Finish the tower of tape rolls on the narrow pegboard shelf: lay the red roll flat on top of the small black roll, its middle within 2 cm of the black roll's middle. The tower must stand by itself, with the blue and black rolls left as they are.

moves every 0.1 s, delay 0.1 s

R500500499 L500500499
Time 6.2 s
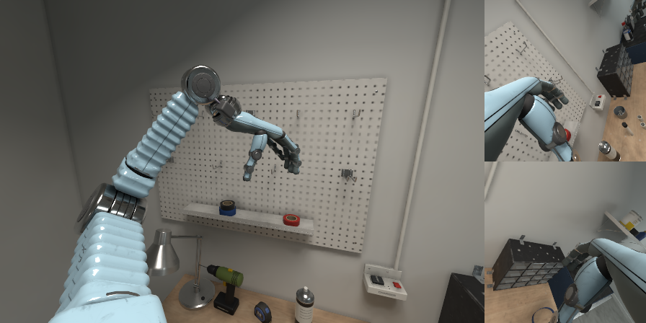C513 R629553304500600500589500546108t516523626i525655627m507655627r489656622l472656603e599528213 L517530366500600500411500454108t516477626i525345627m506345627r489344622l472344603e440543336

Li499500500m500502500
Li497500500m499522502r500512503l500503502
Li494500500m498556492r499547501l502530515
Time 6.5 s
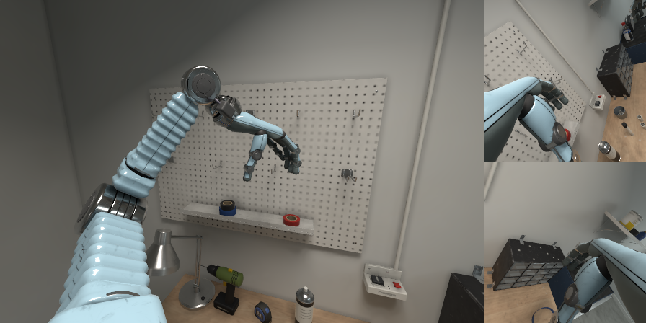C513 R629553304500600500589500546108t516523626i525655627m507655627r489656622l472656603e599528213 L517530366500600500411500454108t516477626i524345627m506347627r489345623l472344603e440543336

Li493500500m500571471r500578477l507571508
Lm502558455r502573450l509586472
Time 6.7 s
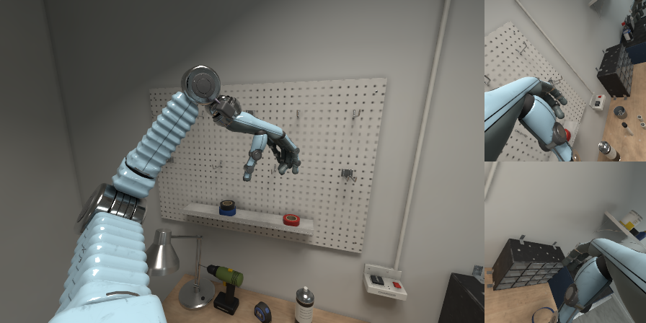C513 R629553304500600500589500546108t516523626i525655627m507655627r489656622l472656603e599528213 L517530366500600500411500454094t516477626i520345627m504388624r488379625l473365615e440543336

Lr502540454l504556448
Li499500500r501512478l502520459
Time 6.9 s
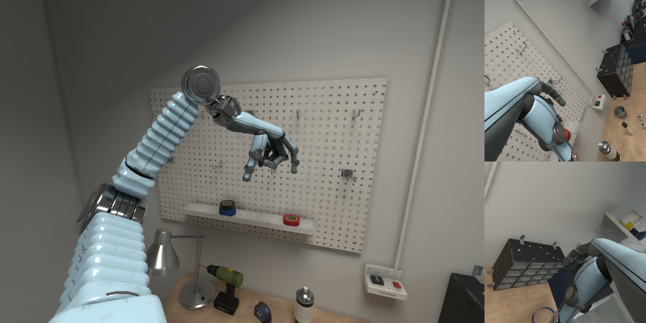C513 R629553304500600500589500546108t516523626i525655627m507655627r489656622l472656603e599528213 L517530366500600500411500454076t516478627i517345627m506427591r489432588l479432596e440543336

Lt500500499m500502495r501501496l500502481
Lt500501499r501501497l501501493
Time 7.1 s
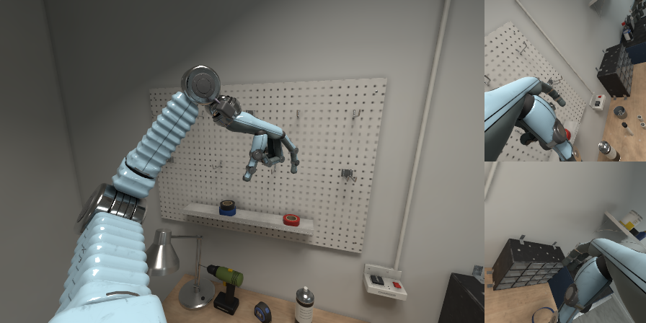C513 R629553304500600500589500546108t516523626i525655627m507655627r489656622l472656603e599528213 L517530366500600500411500454073t516477627i516345627m507431583r490436576l479439569e440543336

Lt500501500r500500496l501500495
L502503502502501500500t500495501i500512500r500501496
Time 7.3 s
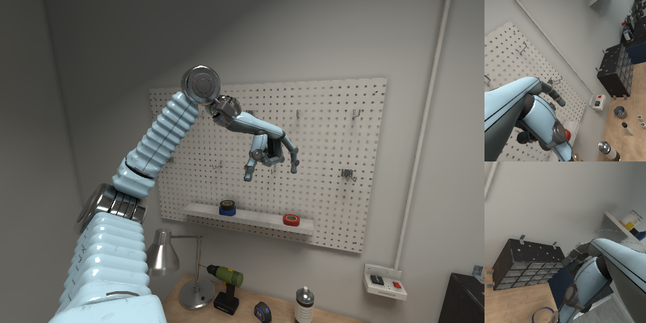C513 R629553304500600500589500546108t516523626i525655627m507655627r489656622l472656603e599528213 L517530366500600500411500454071t516475627i516345627m507431582r491436575l479439565e440543336

L505511507504503501500t500491502
L508520513507506501500t500490500i500511500
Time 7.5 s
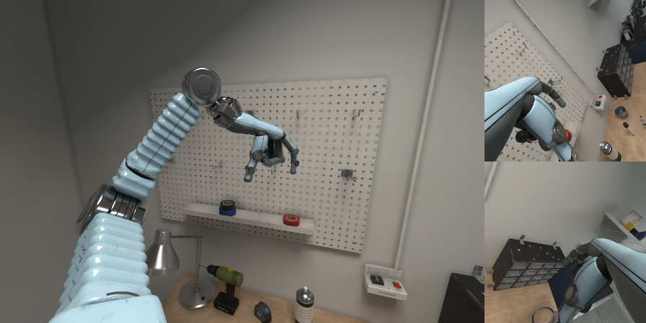C513 R629553304500600500589500546108t516523626i525655627m507655627r489656622l472656603e599528213 L518532367500600502410501456065t516473627i516352627m507431582r491437573l479439563e440543336

L512528519511509501500t500492499
L515534524513510502500t500496499
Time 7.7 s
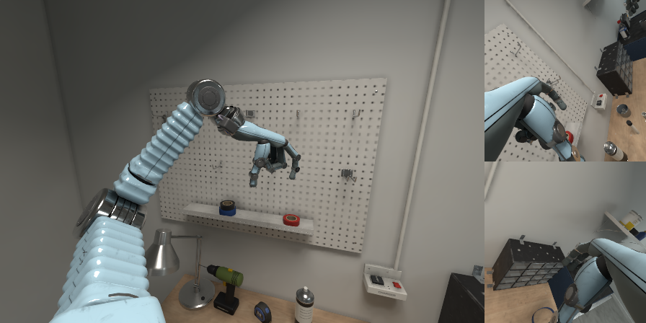C513 R629553304500600500589500546108t516523626i525655627m507655627r489656622l472656603e599528213 L520537371499600508408503460056t516467628i516358627m507431582r491437572l479439563e439546336

L516537526514511502500
L517538528515511502500
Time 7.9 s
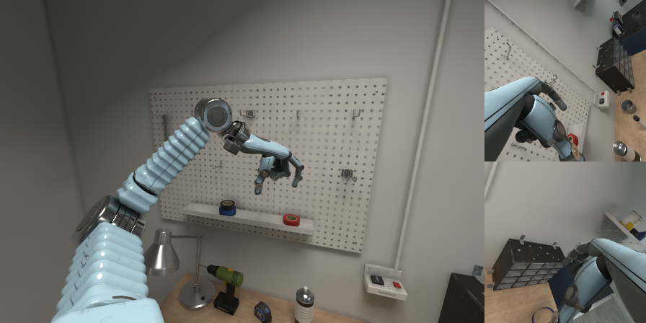C513 R629553304500600500589500546108t516523626i525655627m507655627r489656622l472656603e599528213 L524544376498598518405504468055t516466629i516359627m507431582r491437572l479439563e439549336

L517538529516511502500t500500501i500502500
L516538530516512502500t500499502i500507501m500501497r500500497l501500498e500514499
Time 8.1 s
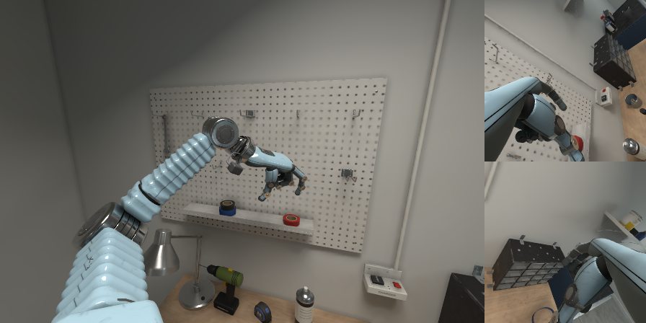C513 R628553304500600500589500546108t516523626i525655627m507655627r489656622l472656603e599528213 L527553383498596529403505477053t516465627i516359627m507431582r491437572l479439563e438553336

L516538531516512501500t500502499i500501500m500500499r500500499l501500500
L516537532515512501500t500498498i500503501m500500498r500500498l501500499
